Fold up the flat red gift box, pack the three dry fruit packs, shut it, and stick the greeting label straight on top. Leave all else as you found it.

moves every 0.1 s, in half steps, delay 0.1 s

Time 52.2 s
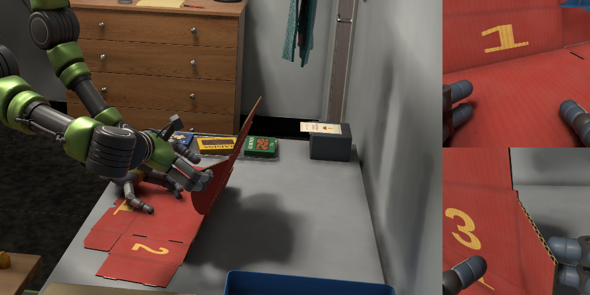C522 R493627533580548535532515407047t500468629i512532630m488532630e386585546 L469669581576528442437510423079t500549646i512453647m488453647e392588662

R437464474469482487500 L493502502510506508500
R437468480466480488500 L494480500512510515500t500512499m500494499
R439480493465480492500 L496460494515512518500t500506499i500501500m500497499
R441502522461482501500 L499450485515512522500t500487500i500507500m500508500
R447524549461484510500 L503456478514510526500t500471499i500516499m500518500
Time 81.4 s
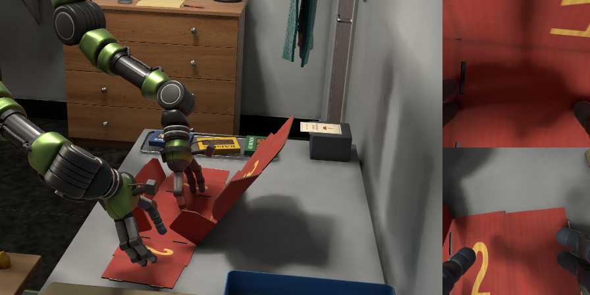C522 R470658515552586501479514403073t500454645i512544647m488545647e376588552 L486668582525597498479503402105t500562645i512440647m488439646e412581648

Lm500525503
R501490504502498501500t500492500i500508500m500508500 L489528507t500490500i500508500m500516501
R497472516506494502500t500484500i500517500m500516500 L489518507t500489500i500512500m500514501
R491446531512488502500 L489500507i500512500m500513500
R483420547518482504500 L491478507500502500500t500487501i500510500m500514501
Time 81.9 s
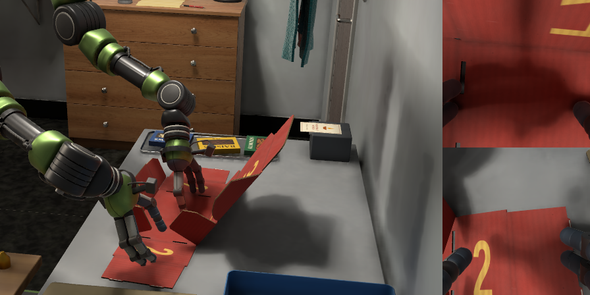C522 R470657516551586503480515403086t500448645i512551647m488551647e376588552 L486668582524597497479503402101t500561645i512445647m488439646e411581648

R482406557515482505500 L493452508t500487501i500505500m500514501
R483408562510486508500t500499500 L491428507499498496500t500499500i500501500m500501500
R491430561498494512500 L483412511500498494500t500489499i500511499m500509500
R502456556484504516500 L474404519499498491500t500498500i500502500m500503500
R510474550473512518500 L471398524498500489500t500491499i500507500m500508500
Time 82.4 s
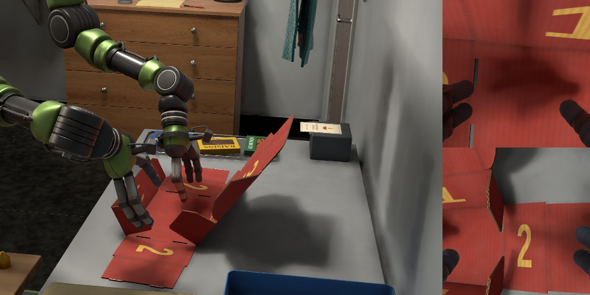C522 R467639528546588515488522403105t500438645i512561647m488560647e372588556 L484658583525597497479503402077t500548646i512455647m488453647e405584652

R514484550467514520500 L469398527498502487500t500502500i500497500m500499500
R516486552469514517500 L469410540500508487500i500497500m500499500
R515492554477510511500 L473434560504516489500t500503500
R516496558487506506500 L475460582508526490500
R517500561 L476480600510534489500
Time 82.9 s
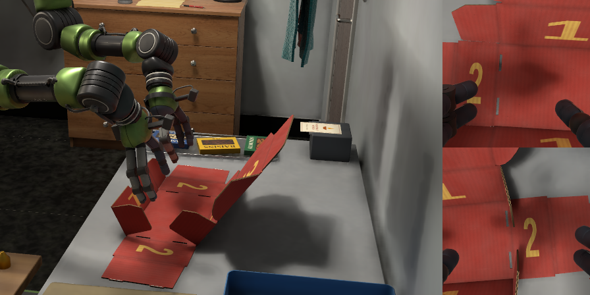C522 R470635538534594492478499402105t500438645i512561647m488560647e368589560 L478638590534594496475504403071t500545646i512457647m488457647e393587661

R516502563 L477492608512540489500
R516504563 L477498613512542489500
R517512561500500500500 L478502607512540491500
R518524557 L475508595512536491500
R520550547502500505500 L470516574508526494500
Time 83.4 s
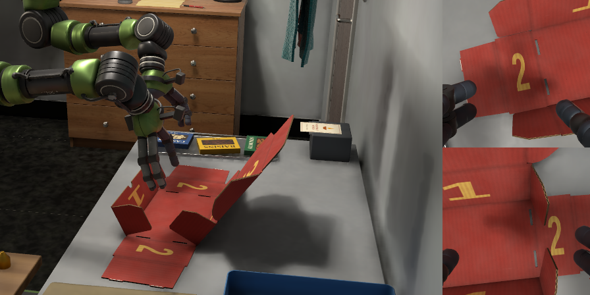C522 R474636551532594489477497403105t500438645i512561647m488560647e368589560 L473635613540591492450514415072t500545645i512456647m488456647e382589670

R522582535504500508500 L463528551506516496500
R524606523505500510500 L460538530
R523620519504500512500 L459544520
R521610514505500510500 L466538513502500501500
R513590511 L475528510
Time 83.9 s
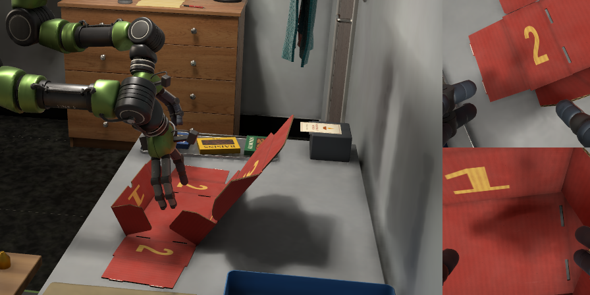C522 R479654559526596491477497403105t500438645i512561647m488560647e375588559 L466641624542590490440519422072t500545645i512456647m488456647e372588673

R506568506501498503500 L485516505
R501554504
R500542500500500500500 L496500501
R498532499
R496532499
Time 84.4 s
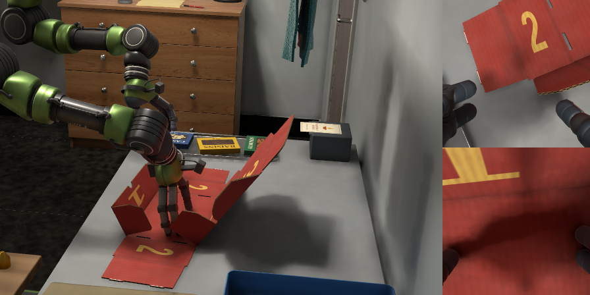C522 R481668561523597492478497403106t500438645i512561647m488562646e383587558 L462645626541591491440520422072t500545645i512456647m488456647e369588675

hold
R494532498t500499501
hold
Rm500497502
hold
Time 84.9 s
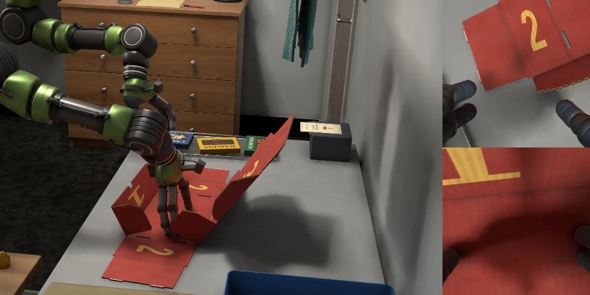C522 R481668561524597493478498402106t500439645i512561647m488562645e383587558 L462645626541591491440520422072t500545645i512456647m488456647e369588674

Rm500497503
hold
L508502496
Rm500496503 L508504494
Rt500498501
hold
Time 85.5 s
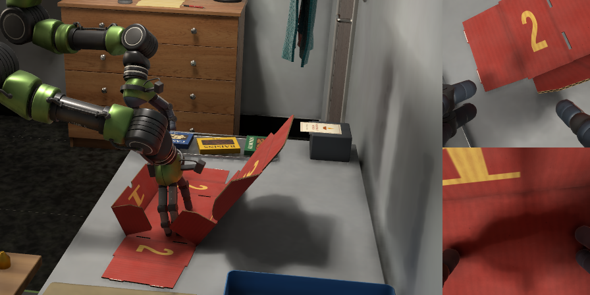C522 R481668561524597492478497403106t500439645i512561647m488562646e383587558 L462645626542591491440520422072t500545645i512456647m488456647e370588674

hold
Rt500498500m500496502
Rt500502500i500497500m500497501
Rt500508501i500493501m500493501 L504512499
Rt500515501i500488501m500489501 L505530498
Rt500512501i500492501 L508554496499498502500
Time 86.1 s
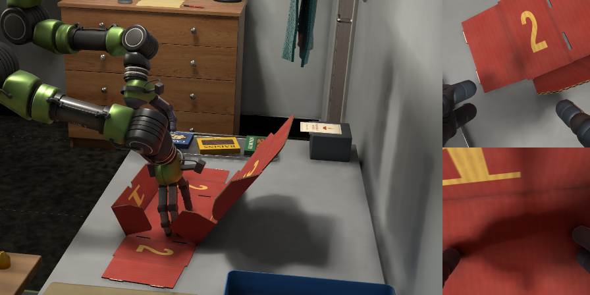C522 R481668561524597492478498402103t500439646i512557647m488563646e383587558 L462646625541591491440520422072t500545645i512456647m488456647e370588674

R495534496t500508501i500498500m500490502 L511572493499496502500
Rt500505501i500504500m500492502 L524568492499492504500
Rt500503501i500506499m500493502 L541542491497486508500
Rt500502501m500494502 L557510482494480511500
Rt500501501i500504499m500495502 L561490472493474514500
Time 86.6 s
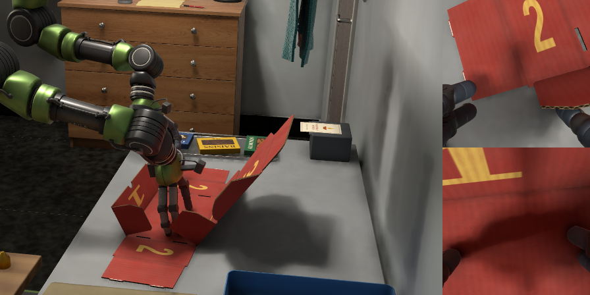C522 R481668561524597493478498402102t500440645i512555647m488563645e384587558 L467658624539592492444517419072t500545645i512456647m488456647e375588672

Ri500503500m500496502 L556484456492472516500
Rt500501501 L542488441493468521500
Ri500502500 L527496429494468523500
Rt500500501m500497502 L510506423496468524500
L498512427497474520500t500502500
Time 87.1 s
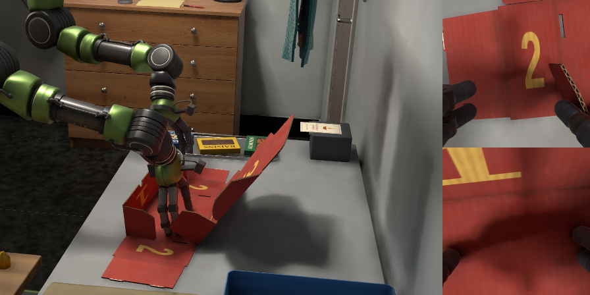C522 R481668561524597493478498402105t500439645i512559647m488563645e383587558 L476656614527596495462506408070t500544645i512456647m488456647e388588667

L488516438497478516500
Ri500501500 L489514458499486510500t500503500
L494508481
L509498510499502496500t500502500
L526492541498510489500
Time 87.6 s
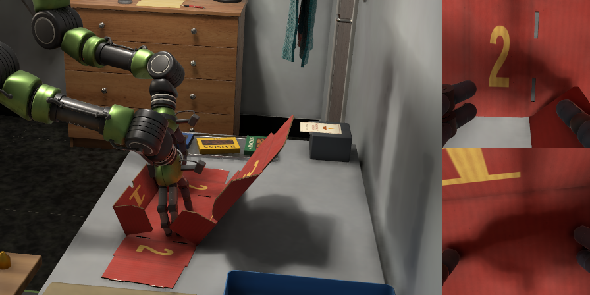C522 R481668561524597493478498402105t500439645i512560647m488562645e383587558 L474658604519598496474502404072t500546645i512456647m488456647e394588663

L547494565494512481500
L567504576488506479500
L586512575483496477500
L601516567479490480500t500499500
L609518557479486482500
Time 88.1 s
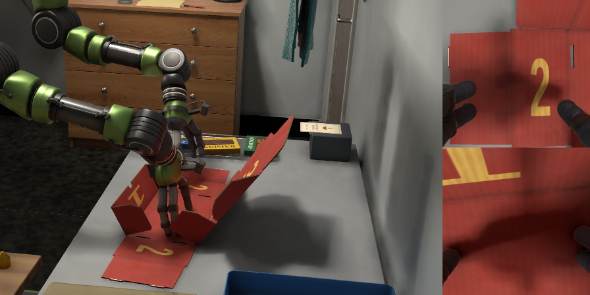C522 R481668561524597493478498402105t500439645i512560647m488562645e383587558 L484657616531594489470499405073t500547645i512456647m488456647e393588666

L613518546479484486500
L615518530482486485500
L616516507486488487500
L606514488492492487500
L588510478496494488500
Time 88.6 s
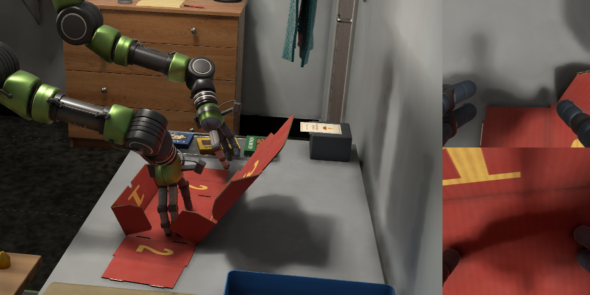C522 R481668561524597493478498402105t500439645i512560647m488563645e383587558 L508660626543588479478487403072t500546645i512456646m488456647e408585666

L558508480499498491500
L530504487
L511502493
hold
hold
hold
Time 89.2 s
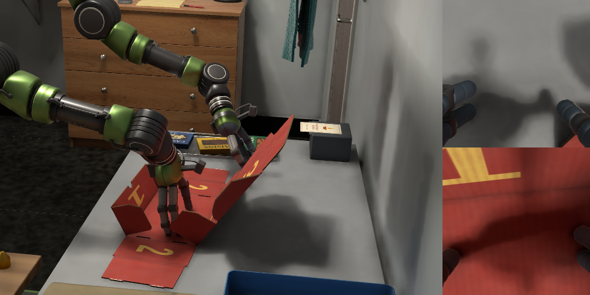C522 R481668561524597493478498402105t500439645i512560647m488563645e383587558 L520662623549584478480486403072t500546645i512456647m488456647e420580664

hold
hold
L501504496
hold
hold
L503502499
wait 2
L507506481
L511510463
L511510451
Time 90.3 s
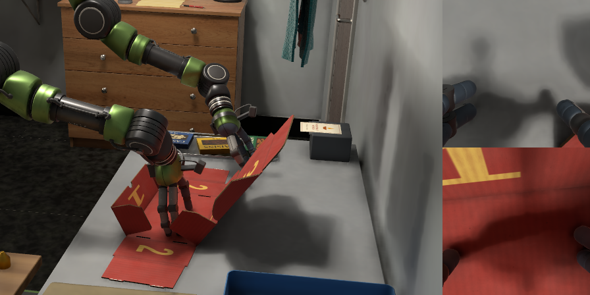C522 R481668561524597493478498402105t500439645i512560647m488563645e383587558 L520662622549584478480486403072t500546645i512456646m488456647e421580664

L505506455499500497500
L490496486499500496500
L474486519498498493500
L458480534498498493500
L447478530498498493500
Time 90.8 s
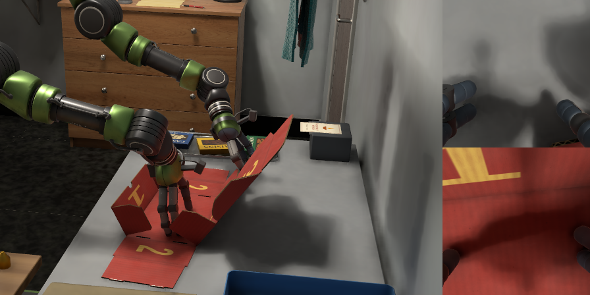C522 R481668561523597493478498402105t500439645i512560647m488563645e383587558 L520662616551583478480486403072t500546645i512456647m488456647e420580662

L441478511498500493500
L438482491
L442488467499500496500
L448494450499500496500
L453498439499500496500
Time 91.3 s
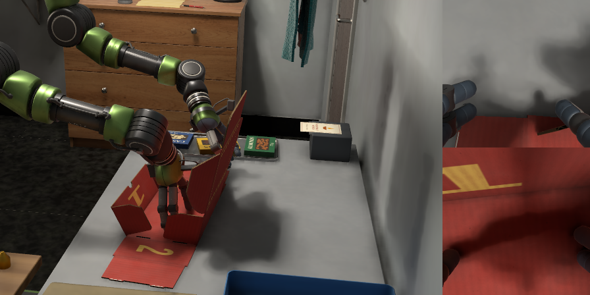C522 R481668561524597493478498402105t500439645i512560647m488563645e383587558 L507657618555580477480486403071t500544645i512456647m488456647e401586666

L460502433499500496500
L468508429498500493500t500502500
L474512429498500493500
L481516438t500503500
L490512450499500496500t500505500
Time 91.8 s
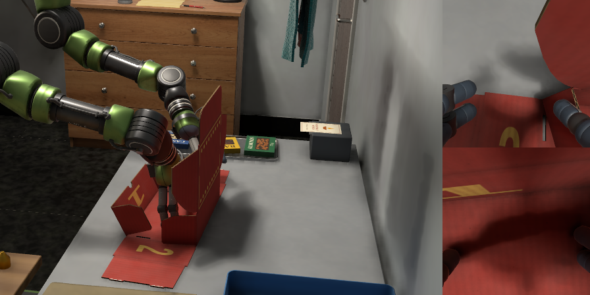C522 R481668561524597493478498402105t500439645i512560647m488563645e383587558 L498657605558578477480486403069t500542645i512456647m488456647e394588665

L498510470
Lt500504500
hold
hold
hold
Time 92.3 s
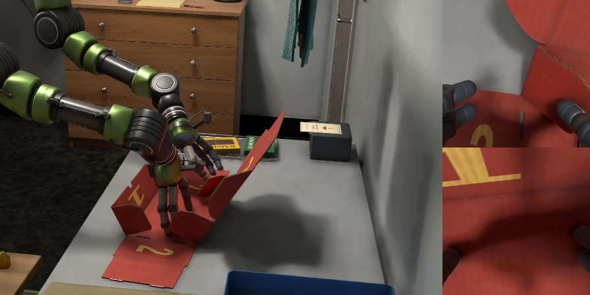C522 R481668561524597493478498402105t500439645i512560647m488563645e383587558 L497658598560576477480486403073t500546645i512456647m488456647e395587663

L505498515501500503500t500492492i500509489m500508489
L508494532502500505500t500488486i500512484m500512484
L502492560502500511500t500488487i500509488m500509488
L494494578503502516500t500493498i500502500m500502500
L482502589503502520500t500486494i500508498m500508498
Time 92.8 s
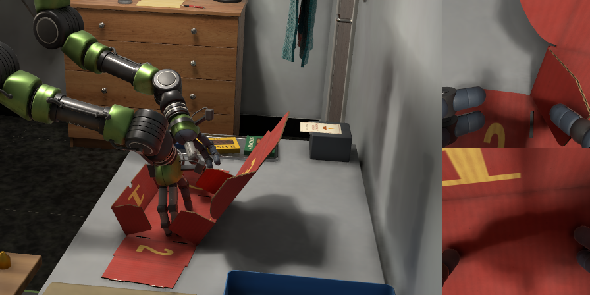C522 R481668561524597493478498402105t500439645i512560647m488562645e383587558 L497657603558578477480486403051t500536634i512468633m488468634e394588665

L475508589505500523500t500480491i500514495m500514495
L482508574502490524500t500502496i500500496m500499496
L493506557500480523500t500509499i500495498m500495498
L504504542499470521500i500492500
L512504534497464520500
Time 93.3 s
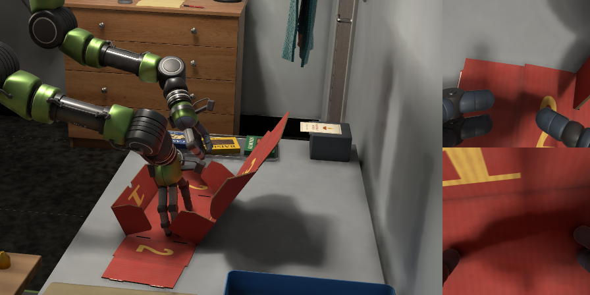C522 R481668561524597493478498402105t500439645i512560647m488563645e383587558 L493658621546587480486484402038t500528629i512472631m488472631e390588668

L515504529497460520500
L518502527495460520500
L518502527495460520500
L517502529495460520500
L515502529495460520500
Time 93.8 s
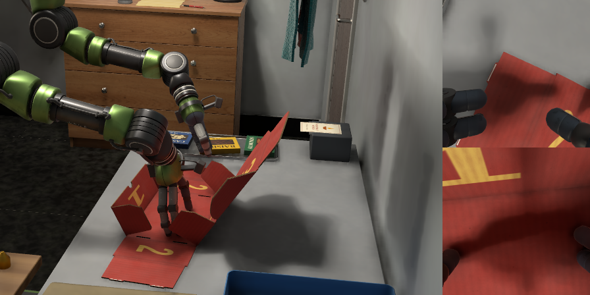C522 R481668561524597493478498402105t500439645i512560647m488563645e383587558 L495658629536592488517481403047t500533629i512469631m488469631e390588668

L513504528497462520500
L512516521498468516500
L511530512498474512500
L506548502
L503558497
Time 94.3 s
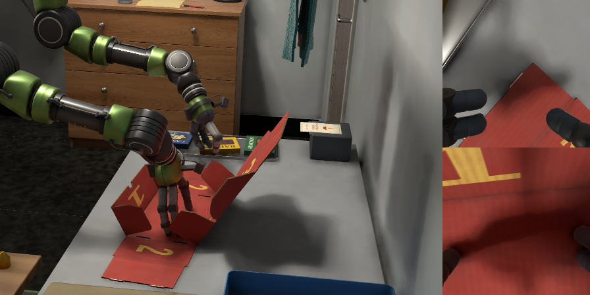C522 R481668561524597493478498402105t500439645i512560647m488563645e383587558 L497660634526596494544483412047t500533629i512469631m488469631e393588668

L500554494501498503500
L502542494
L502528494
L501520496
L501512496
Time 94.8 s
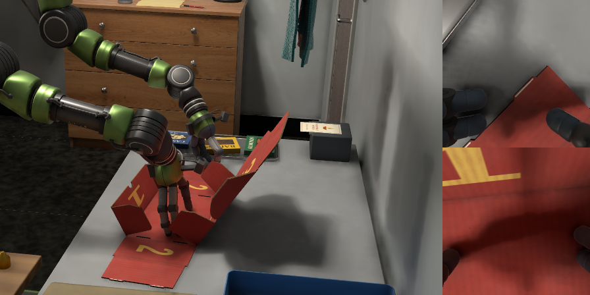C522 R481668561524597493478498402105t500439645i512560647m488563645e383587558 L497670634524597495547483413047t500533629i512469631m488469631e397587667

hold
Lm500499500
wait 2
L504506495
L505506491
L505506487m500499501
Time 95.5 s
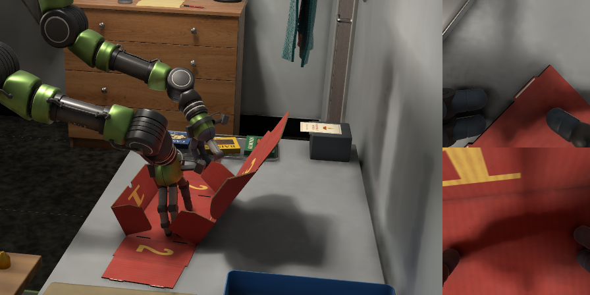C522 R481668561524597493478498402105t500439645i512560647m488563645e383587558 L497671634524597495547483413047t500533629i512469631m488469630e398587667

L503506484
L502506482m500499502
L500506481
L498506482498502499500m500500502
L498508482
